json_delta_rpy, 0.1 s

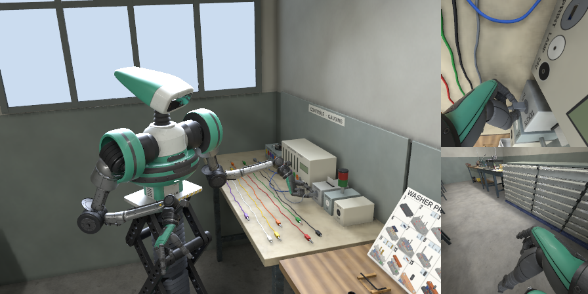R 275 -198 91, 60 0 -80, -1 -100 -1, 72, tips 15 -12 123, 15 106 124, 6 43 74, -10 40 66, -22 39 60. L 299 649 57, 96 24 -17, 13 16 98, 2, tips 12 -37 122, 15 -63 126, 7 -45 63, -10 -43 56, -22 -42 51. Base. Camera 1170 -859 850, -67 68 -30, 72 69 -5

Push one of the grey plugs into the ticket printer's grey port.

{"right": {"grip": 0.74}, "left": {"position": {"x": 1.6, "y": 0.0, "z": 1.5}, "grip": 0.00}}
